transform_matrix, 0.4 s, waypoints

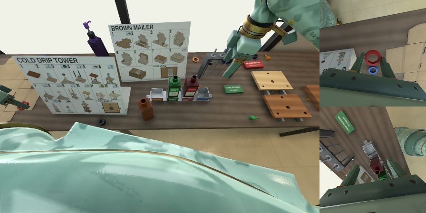R 487 -166 269, 1 0 -100, -100 7 -1, 80. L 197 738 94, 0 0 -100, 15 99 0, 44. Base. Camera 120 14 568, 42 10 -90, 22 -97 0
right matrix: -0.068 -0.998 0.008 0.487 -0.998 0.068 -0.004 -0.166 0.003 -0.009 -1.000 0.269; gripper: 0.080
left matrix: -0.989 0.148 0.002 0.197 0.148 0.989 -0.003 0.738 -0.002 -0.003 -1.000 0.094; gripper: 0.044
base: 0.000 0.000 0.000

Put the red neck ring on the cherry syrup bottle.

right matrix: -0.160 -0.987 0.002 0.500 -0.987 0.160 -0.002 -0.301 0.002 -0.002 -1.000 0.272
left matrix: -0.989 0.148 0.001 0.197 0.148 0.989 -0.002 0.738 -0.002 -0.002 -1.000 0.094; gripper: 0.043
